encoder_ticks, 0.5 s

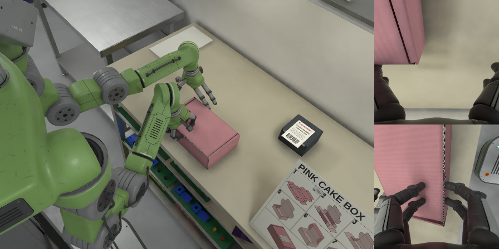R joints -32 -11 65 60 35 -123 -112, 508 32 962, 28 3 -96, -96 -7 -28, 35, tips 18 -29 145, 18 23 145, -18 23 145, -18 -32 146. L joints -3 24 50 23 30 -102 -52, 681 169 937, 21 1 -98, -6 100 0, 126, tips 18 101 127, 18 -102 129, -18 -101 129, -18 101 129. Torso joints 760. Base. Camera 59 -562 1958, 38 48 -79, 80 -60 2
1684,1927,2786,2728,2448,652,775,35,18,-29,145,18,23,145,-18,23,145,-18,-32,146,2009,2326,2615,2304,2393,885,1460,126,18,101,127,18,-102,129,-18,-101,129,-18,101,129,760,0,0,2048

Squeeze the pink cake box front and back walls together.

1677,1918,2751,2767,2379,724,737,28,18,-26,146,18,19,145,-18,19,145,-18,-25,145,2010,2332,2609,2301,2392,887,1458,126,18,101,127,18,-103,128,-18,-102,129,-18,102,129,760,0,0,2048
